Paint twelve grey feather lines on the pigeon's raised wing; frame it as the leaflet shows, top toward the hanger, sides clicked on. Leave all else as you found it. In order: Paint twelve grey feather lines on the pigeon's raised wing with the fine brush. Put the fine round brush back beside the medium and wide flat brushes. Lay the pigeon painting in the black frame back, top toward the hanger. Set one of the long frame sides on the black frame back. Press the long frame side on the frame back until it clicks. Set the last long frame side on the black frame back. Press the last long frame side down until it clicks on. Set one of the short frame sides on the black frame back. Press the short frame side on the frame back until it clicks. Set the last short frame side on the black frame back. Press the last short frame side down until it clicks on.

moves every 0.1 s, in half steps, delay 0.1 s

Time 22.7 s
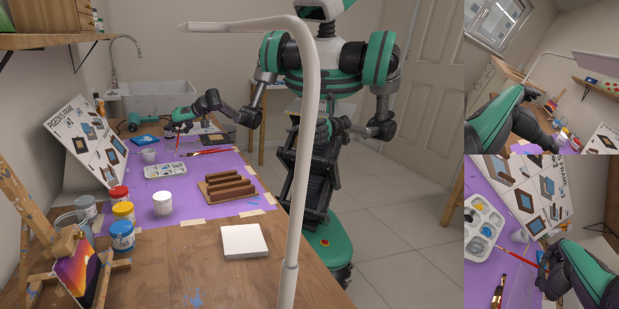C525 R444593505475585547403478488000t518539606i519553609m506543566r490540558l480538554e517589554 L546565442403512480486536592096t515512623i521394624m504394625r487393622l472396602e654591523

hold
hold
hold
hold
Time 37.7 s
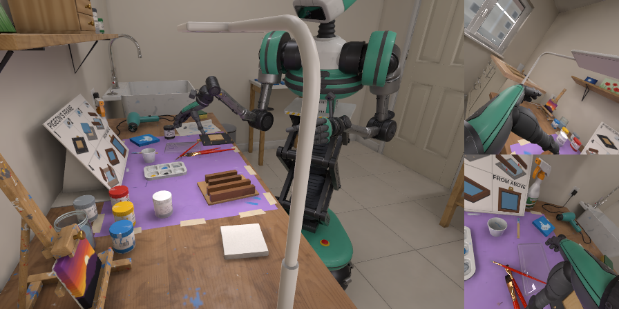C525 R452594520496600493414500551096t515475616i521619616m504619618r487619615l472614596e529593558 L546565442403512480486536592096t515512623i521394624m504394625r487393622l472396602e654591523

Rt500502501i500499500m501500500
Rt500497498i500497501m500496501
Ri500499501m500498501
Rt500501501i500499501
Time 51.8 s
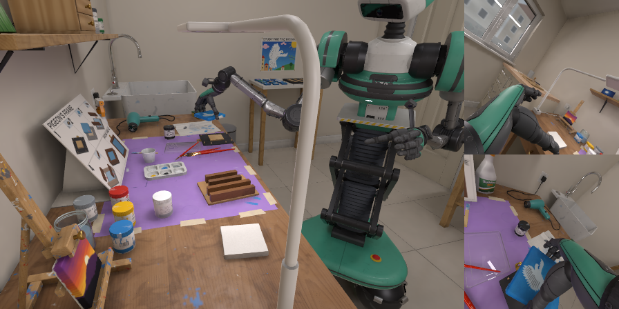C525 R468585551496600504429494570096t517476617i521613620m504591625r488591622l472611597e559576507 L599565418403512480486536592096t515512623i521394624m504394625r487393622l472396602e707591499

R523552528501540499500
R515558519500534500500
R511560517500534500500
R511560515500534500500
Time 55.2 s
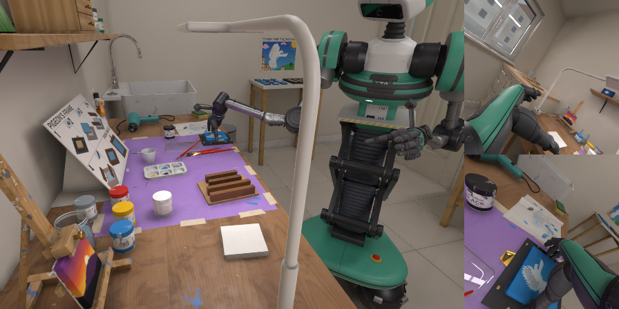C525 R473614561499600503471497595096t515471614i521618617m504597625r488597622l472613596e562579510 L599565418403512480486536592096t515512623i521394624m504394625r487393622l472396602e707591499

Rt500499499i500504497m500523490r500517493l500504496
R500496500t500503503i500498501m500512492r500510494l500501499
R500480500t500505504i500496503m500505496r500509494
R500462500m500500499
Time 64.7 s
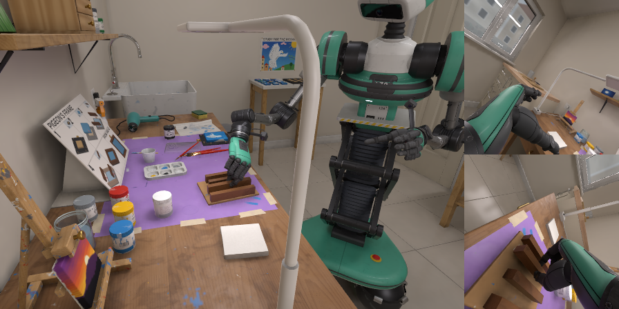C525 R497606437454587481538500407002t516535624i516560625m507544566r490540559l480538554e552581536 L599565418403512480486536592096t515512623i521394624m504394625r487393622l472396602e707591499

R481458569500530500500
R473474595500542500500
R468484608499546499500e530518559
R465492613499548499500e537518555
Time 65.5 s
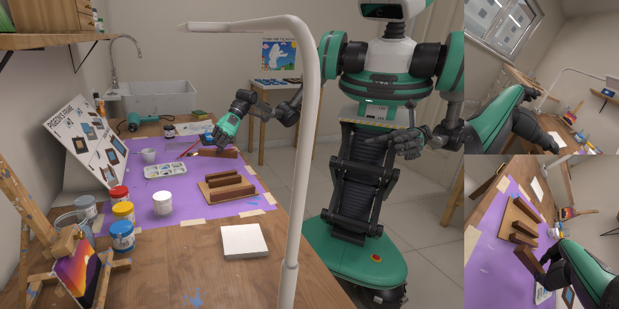C525 R485597477451587507481498402002t516535624i516560625m507544566r490540559l480538554e560585555 L599565418403512480486536592096t515512623i521394624m504394625r487393622l472396602e707591499

R462498619500552500500
R462502619500550500500
R462502619501550501500
R462506619501550501500e527508505
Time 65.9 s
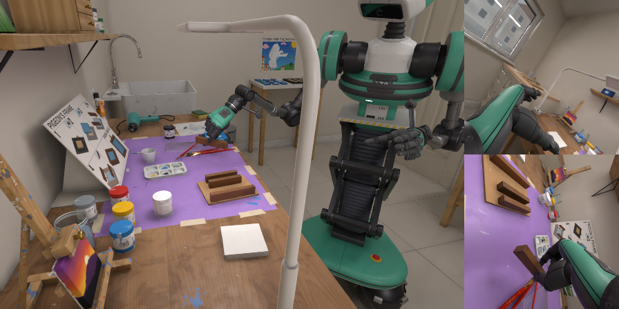C525 R477596502456587523448497415002t516535624i516560625m507544566r490540559l480538554e566586561 L599565418403512480486536592096t515512623i521394624m504394625r487393622l472396602e707591499

R462506619499550501500
R462510619500548500500
R462510619501548501500
R462510613501548501500
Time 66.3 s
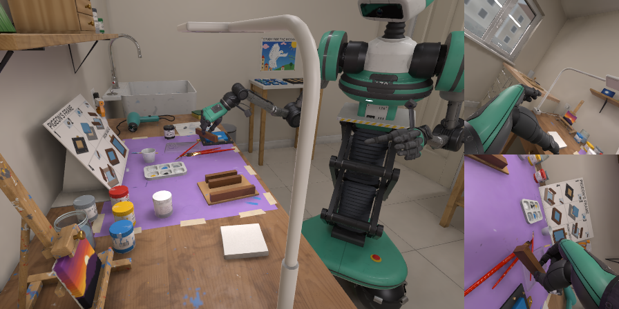C525 R469597527466587536422496437002t516535624i516560625m507544566r490540559l480538554e570587562 L599565418403512480486536592096t515512623i521394624m504394625r487393622l472396602e707591499

R466512605500546500500
R471516586500538500500
R479522566500530500500
R482528549501524501500
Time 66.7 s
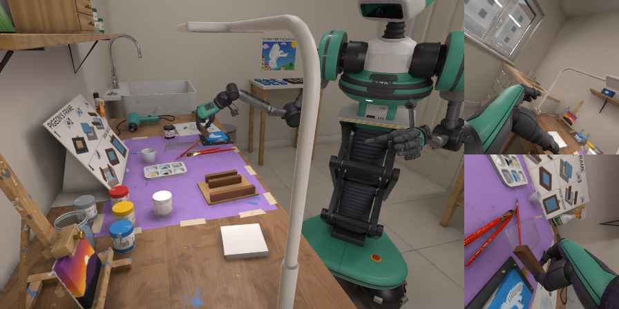C525 R462600547478587544407495463002t516535624i516560625m507544566r490540559l480538554e569587562 L599565418403512480486536592096t515512623i521394624m504394625r487393622l472396602e707591499

R488530538501518501500
R493520522500510500500
hold
hold
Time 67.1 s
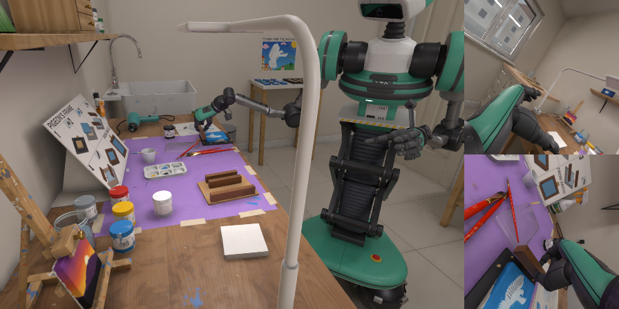C525 R460605554482587546404495473002t516535624i516560625m507544566r490540559l480538554e569587561 L599565418403512480486536592096t515512623i521394624m504394625r487393622l472396602e707591499

hold
hold
R503504497501502501500
R507510496503502503500
R507512496503502503500
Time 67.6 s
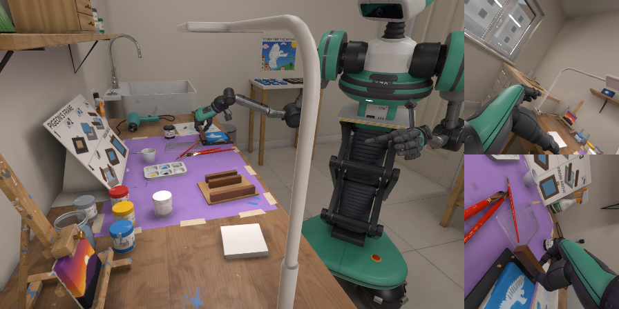C525 R461605553482586547404494474002t516535624i516560625m507544566r490540559l480538554e569588560 L599565418403512480486536592096t515512623i521394624m504394625r487393622l472396602e707591499

R504512499
R501512501
R500512503
R500508500
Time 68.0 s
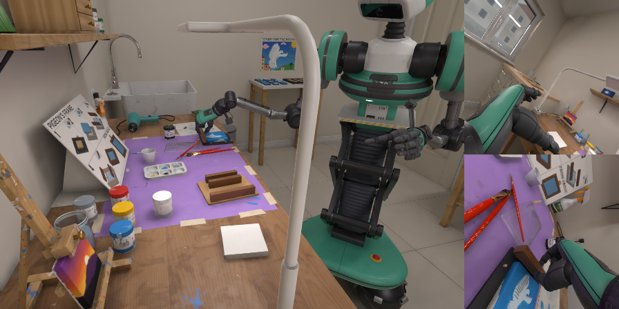C525 R461608553482586548404494474002t516535624i516560625m507544566r490540559l480538554e571588560 L599565418403512480486536592096t515512623i521394624m504394625r487393622l472396602e707591499

R500508500
R500508500
R500506500
hold
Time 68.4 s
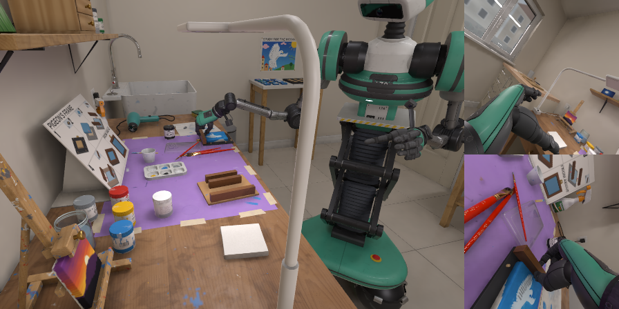C525 R461610553481586548404494474002t515535624i516560625m507544566r490540559l480538554e571588560 L599565418403512480486536592096t515512623i521394624m504394625r487393622l472396602e707591499

hold
R500504500t502520493i503480492l500499500
Rt501507498i501493498l500500501
Rt500499500i500501500l500501500
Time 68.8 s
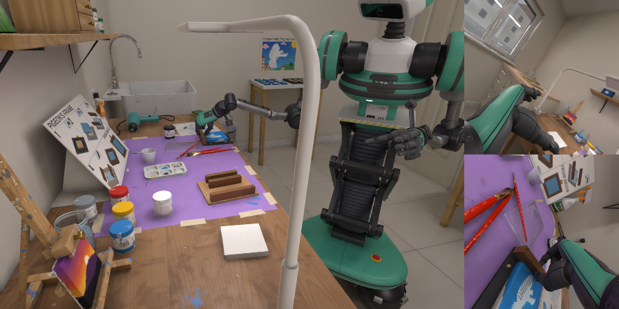C525 R461610553481586548404494474002t515535624i516560625m507544566r490540558l479538554e571588560 L599565418403512480486536592096t515512623i521394624m504394625r487393622l472396602e707591499

Rt501499500i500501500l500501500
Rt501498500i500501500
Rt501497500i500501500
Rt501496500i500503499
Rt501495500
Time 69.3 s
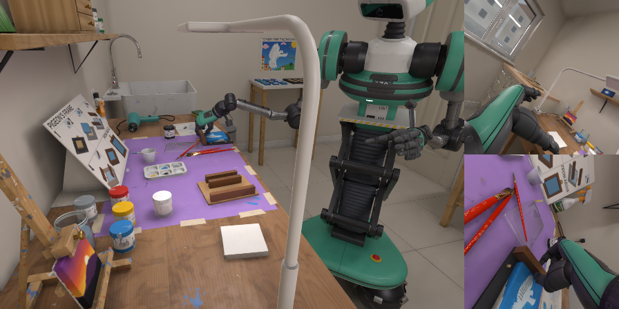C525 R461610553481586548404494474005t514533623i515563625m507544566r490540558l479539554e572588560 L599565418403512480486536592096t515512623i521394624m504394625r487393622l472396602e707591499

Ri500501500
Rt502496501
Rt502496501i500499500
Rt503496501
R501498501t503496501i500499500
R508486503
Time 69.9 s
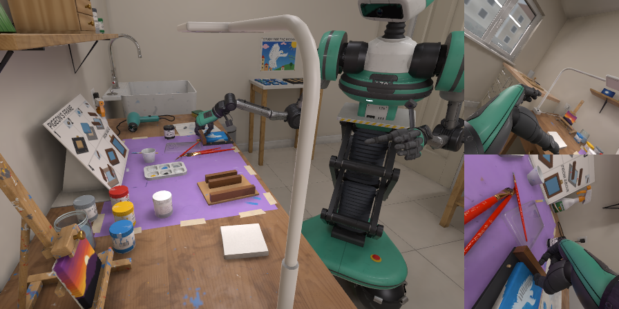C525 R461610553481586548404494474009t514530623i516564625m507544566r490540558l479539554e572588560 L599565418403512480486536592096t515512623i521394624m504394625r487393622l472396602e707591499

R517476504
R522480504t500500501m500500501r500500501
R522496504t499501500l501500501
R515512502i500501500m500499503r500500502l500500503
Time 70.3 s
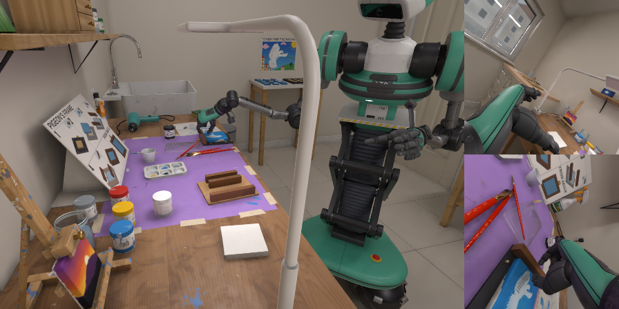C525 R464607554482586548404494474012t517527624i516564625m507544566r490540559l479539554e573589561 L599565418403512480486536592096t515512623i521394624m504394625r487393622l472396602e707591499

R508520500m500498504l500500503
R507526502t499500500i500501500r500500502l500500503
R507532502m500500502r500500502
R504534502m500501502r500500502
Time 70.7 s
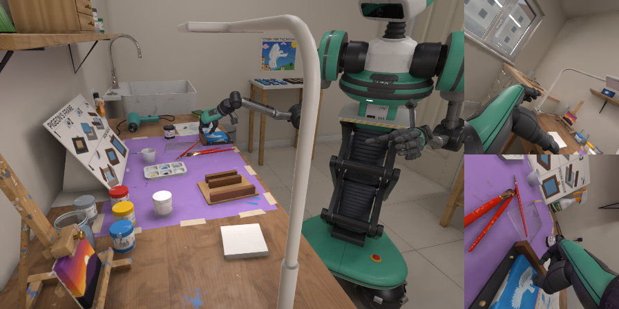C525 R466608554480585548404492474011t516528624i515566625m507542570r491540561l479539557e576589561 L599565418403512480485536592096t515512623i521394624m504394625r487393622l472396602e707591499

Rr500500502l500500501
Ri501497500r500500502
Ri501496501m499501501
R500528503
R499510501i501495500
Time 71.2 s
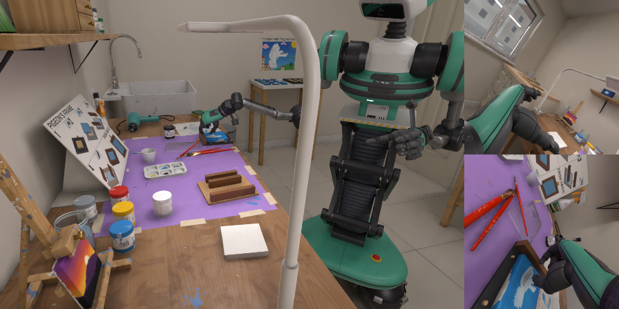C525 R467608554478585548404490474012t515528624i515568625m507543571r491540564l478539558e577590561 L600565418403512480485536592096t515512623i521394624m504394625r487393622l472396602e707591499

R496492498500498492500
R498470483499490493500i501494499
R507450461500482497500i501496499m500500501
R520450439501472499500i500501500r500500501l501500501
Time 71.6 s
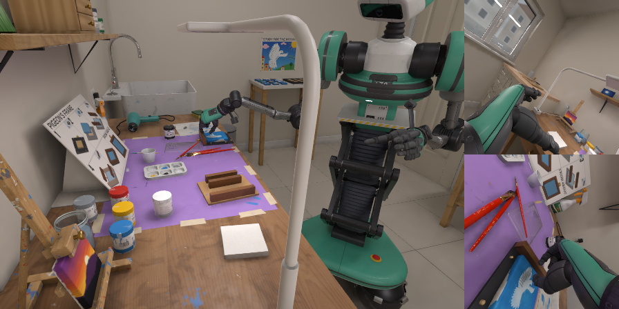C525 R466606553480586547404493472011t515528624i516564625m506543572r491540564l478539558e575589562 L599565418403512480486536592096t515512623i521394624m504394625r487393622l472396602e707591499

R528466421501464499500i499503500m500500502
R530482402500458497500r500500502
R533490388500456497500
R535492381500456497500
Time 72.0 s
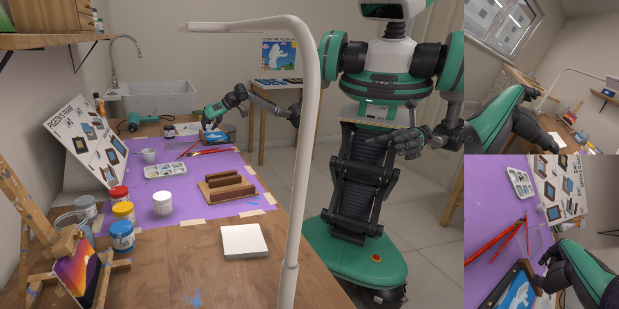C525 R471598537470586542414494450011t515528624i515565625m506543574r491540565l479539559e575589563 L599565418403512480486536592096t515512623i521394624m504394625r487393622l472396602e707591499

R538492379500454497500
R538492379500454497500
R536494380500454500500
R535496378499454499500
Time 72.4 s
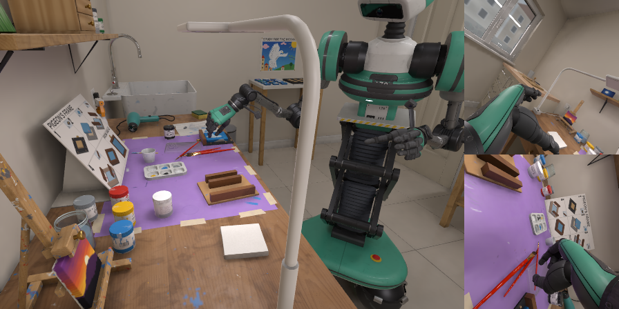C525 R479597511459586532434497425011t515528624i515565625m506543574r491540566l479539559e573589562 L599565418403512480486536592096t515512623i521394624m504394625r487393622l472396602e707591499

R535498378499454499500
R534500380501454499500
R534502380500454500500
R534502380500452500500
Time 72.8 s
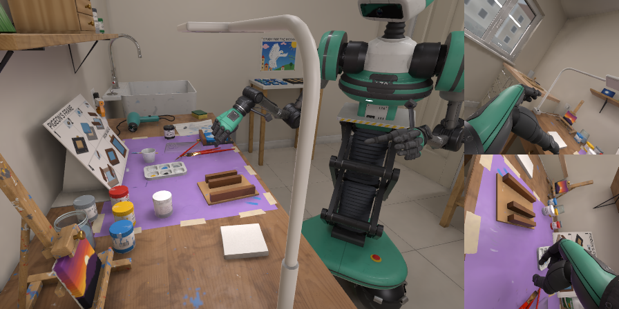C525 R486596486452586518462498408011t515528624i515565625m506543574r491540566l479539559e567587558 L599565418403512480486536592096t515512623i521394624m504394625r487393622l472396602e707591499

R534504380499452499500
R534506380500452497500e463490447
R534506380501454499500
R532506381500454500500
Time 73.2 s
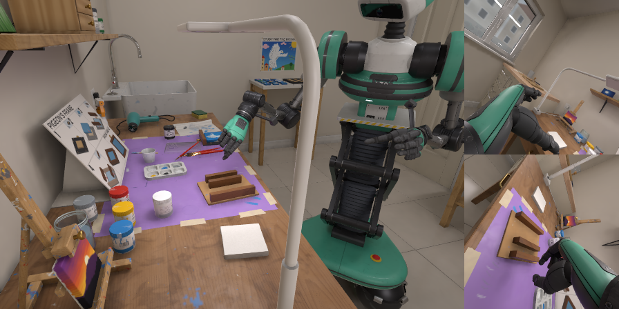C525 R494597461449586502495499400011t515528624i515565625m506543574r491540566l479539559e559585549 L599565418403512480486536592096t515512623i521394624m504394625r487393622l472396602e707591499

R529506389500456500500
R524510410499462499500
R517514430499470499500
R514520447499476499500
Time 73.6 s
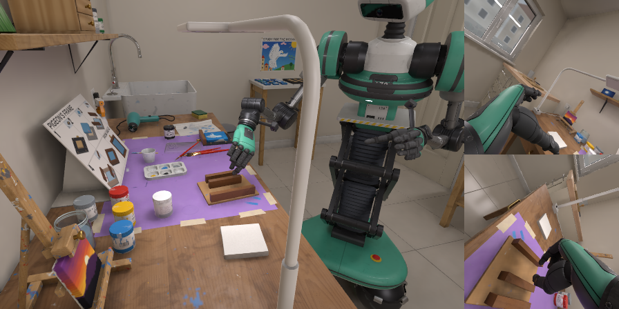C525 R500599438451586488525500403011t515528624i515565625m506543574r491540566l479539559e552582536 L599565418403512480485536592096t515512623i521394624m504394625r487393622l472396602e707591499

R510524458499482501500
R507516475499490501500
R502506490
hold
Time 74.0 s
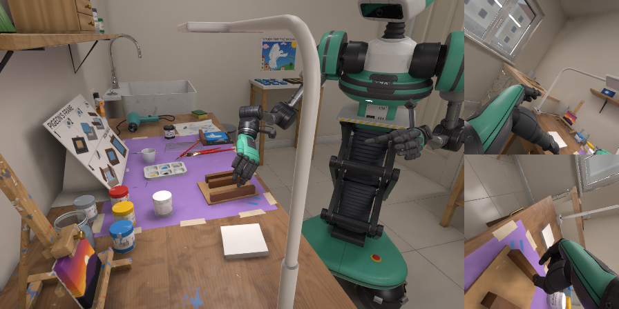C525 R503603429453586482537500407011t515528624i515565625m506543574r491540566l479539559e551580531 L599565418403512480486536592096t515512623i521394624m504394625r487393622l472396602e707591499

R501500501499500499500
hold
R500500500
R497502500
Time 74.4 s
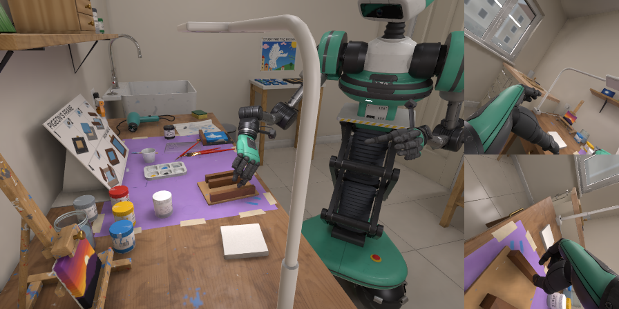C525 R503603429453586481537500407011t515528624i515565625m506543574r491540566l479539559e551580531 L599565418403512480486536592096t515512623i521394624m504394625r487393622l472396602e707591499

R490514495
R483528494501500499500
R486532494
R492526497
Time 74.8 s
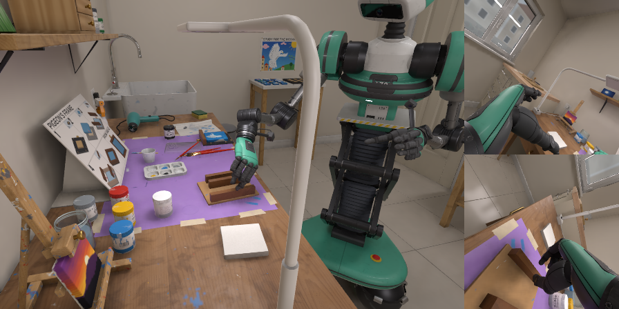C525 R501607428454587481537500407011t515528624i515565625m506543574r491540566l479539559e551580530 L599565418403512480486536592096t515512623i521394624m504394625r487393622l472396602e707591499

R500516500
R501506501
hold
hold
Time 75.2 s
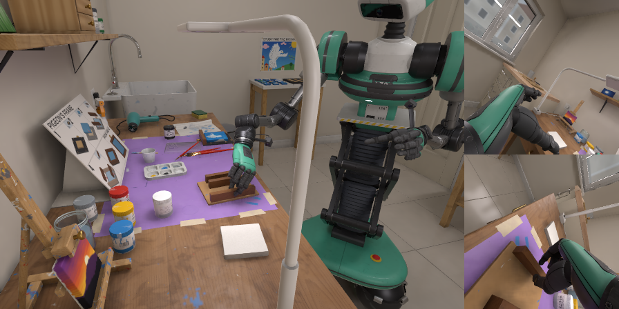C525 R500610428454587481537500407011t515528624i515565625m506543574r491540566l479539559e551580529 L599565418403512480486536592096t515512623i521394624m504394625r487393622l472396602e707591499

Rt500505500i500495500
hold
Rt500505500
Rt500505500i501495500
Rt500500499i500498500
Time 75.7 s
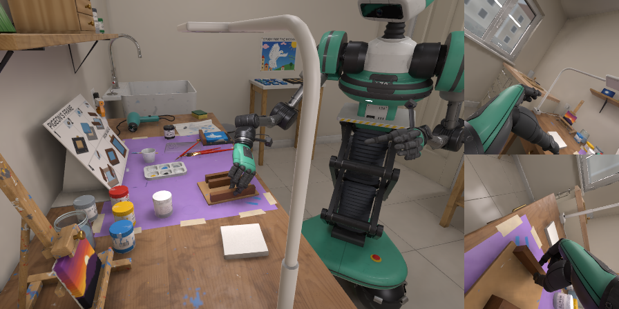C525 R500610428454587481537500407006t515532625i515561626m506543574r491540566l479539559e551580529 L599565418403512480486536592096t515512623i521394624m504394625r487393622l472396602e707591499

Rt501510497i502490497m500500499r499501499l500501499
Rt502520492i503480491m500500497r500500497l500500498
Rt503528488i505474487l500500497
Ri505475488m500500497r500500497l501500497
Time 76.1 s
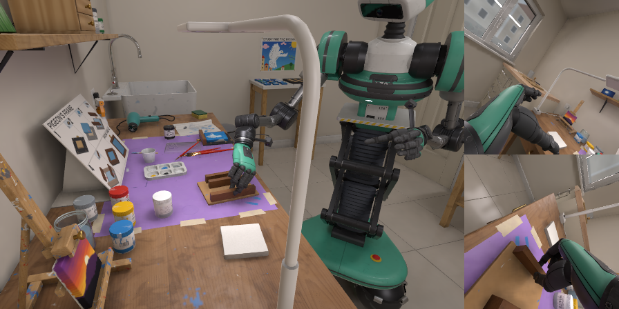C525 R500610428454587481537500407003t515533624i516559625m506543573r490540565l479539558e551580529 L599565418403512480486536592096t515512623i521394624m504394625r487393622l472396602e707591499

Rm500500497r500500497
Rt503527489m500500497r500500497l501501498
Rm500500497r500500497l500500498
hold
Rm500500498r500500498l501498500
hold
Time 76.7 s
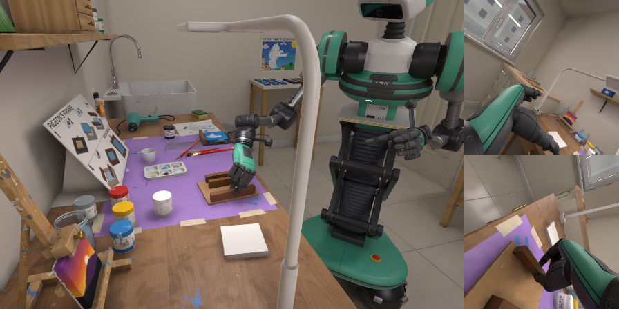C525 R500610428454587481537500407002t515534624i516558625m506544567r491540559l479539554e551580529 L599565418403512480486536592096t515512623i521394624m504394625r487393622l472396602e707591499

hold
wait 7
R500470503
R498444510500502500500e494496500
R498438537499514501500
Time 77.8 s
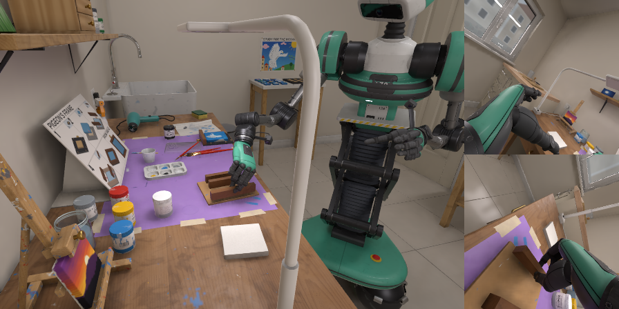C525 R500607428454587481537500407002t515534624i516558625m506544567r491539559l480538554e551580529 L599565418403512480486536592096t515512623i521394624m504394625r487393622l472396602e707591499

R498458569500528500500
R497474598500538500500
R495486613500542500500
R495494622500544500500e546526577
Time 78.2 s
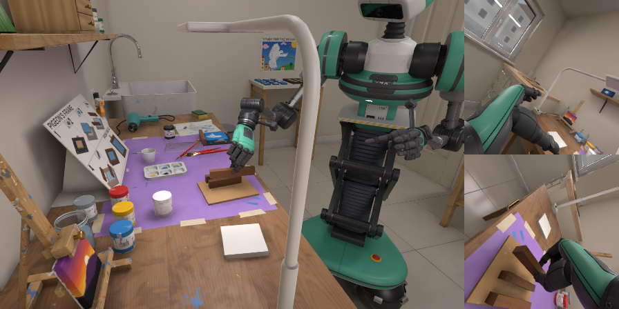C525 R499598443451587490518499402002t515534624i516558625m506544567r491539559l480538554e553582538 L599565418403512480486536592096t515512623i521394624m504394625r487393622l472396602e707591499

R495494622500546500500
R494494624500546500500
R494494624500546500500
R493496626500546500500
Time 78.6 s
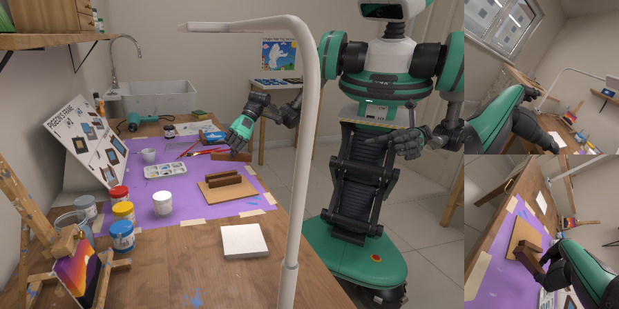C525 R498597469450587505487498401002t515534624i516558625m506544567r491539559l480538554e563587554 L599565418403512480486536592096t515512623i521394624m504394625r487393622l472396602e707591499

R492498624500546500500e565510544
R494500624500546500500
R494500624500546500500
R493502626500546500500
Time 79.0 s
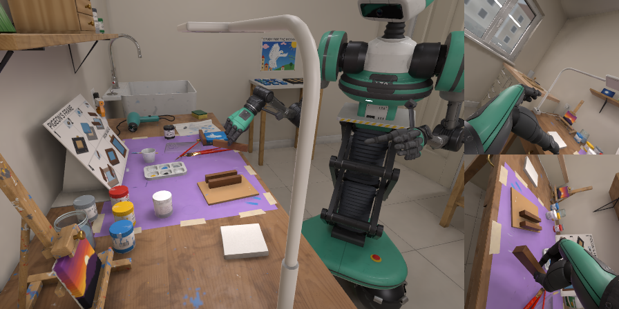C525 R496596495454587519456497410002t515534624i516558625m506544567r491539559l480538554e575588564 L599565418403512480486536592096t515512623i521394624m504394625r487393622l472396602e707591499

R492504627501546501500
R493508626501546501500e543486547
R492508624501546501500e530474562
R492508624500544500500e526470561
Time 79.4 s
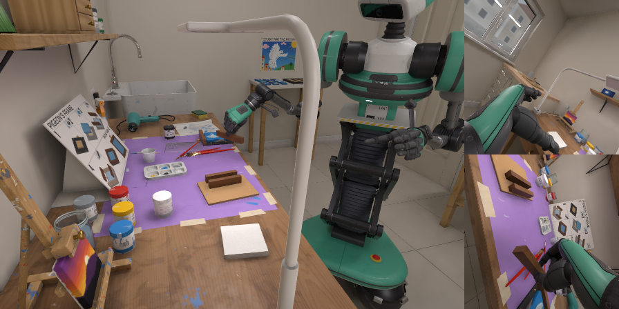C525 R495597521462587532430496429002t515534624i516558625m506544567r491539559l480538554e587587572 L599565418403512480486536592096t515512623i521394624m504394625r487393622l472396602e707591499

R492506624500544500500e524466556
R493508617500544500500e524472544
R493508604501542501500e514472539
R493514585501534501500e513480526
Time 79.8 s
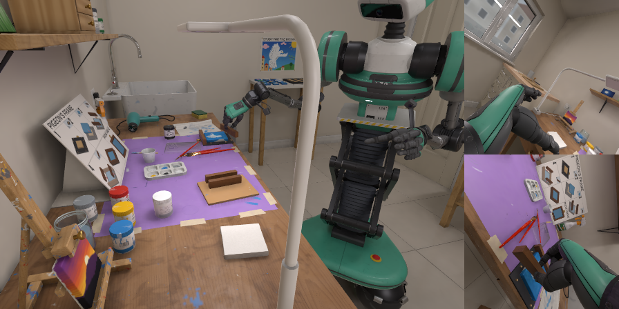C525 R493599547474587542411495454002t515534624i516558625m506544567r491539559l480538554e592581584 L599565418403512480486536592096t515512623i521394624m504394625r487393622l472396602e707591499

R494520568501526501500e509480524
R498528551500520500500e507480523
R498530540500516500500e507488513
R499520523
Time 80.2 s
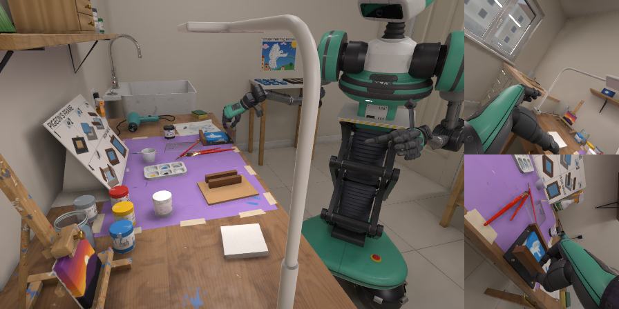C525 R492603560481587546405495471002t515534624i516558625m506544567r491539559l480538554e594577590 L599565418403512480486536592096t515512623i521394624m504394625r487393622l472396602e707591499

hold
R500500500
hold
R500500500500502500500
R501506499501504501500
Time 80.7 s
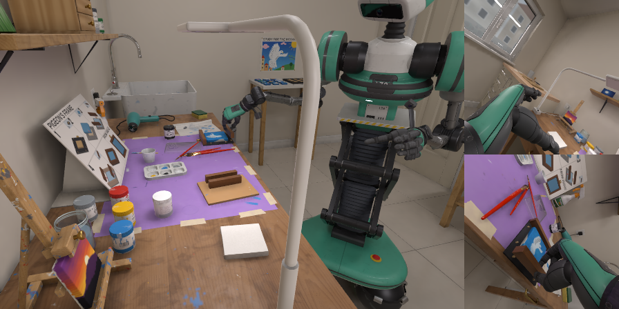C525 R492605562482587547404495473002t515534624i516558625m506544567r491539559l480538554e595576590 L599565418403512480486536592096t515512623i521394624m504394625r487393622l472396602e707591499

R503514497503506503500
R502516496e500500500
R501512499e495492510
R500508500e497492511
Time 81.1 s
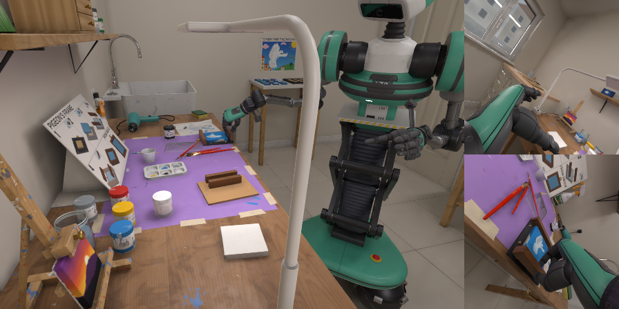C525 R492608562482586548403494476002t515534624i516558625m506544567r491539559l480538554e596577589 L599565418403512480486536592096t515512623i521394624m504394625r487393622l472396602e707591499

R500508500e498496504
R500508500e498494507
R500506500e495490510
R500504500e497492508
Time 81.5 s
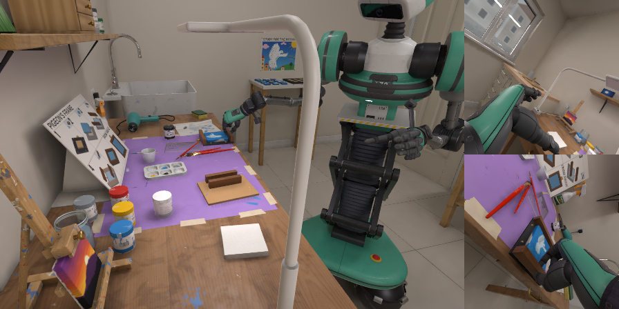C525 R493610562482586548403494476002t515534624i516558625m506544567r491539559l480538554e595576591 L599565418403512480486536592096t515512623i521394624m504394625r487393622l472396602e707591499

hold
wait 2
Rt501514495i502487495l499500500
Rt501500500i500499500l500500501
Rt500499500i500501500l501500500
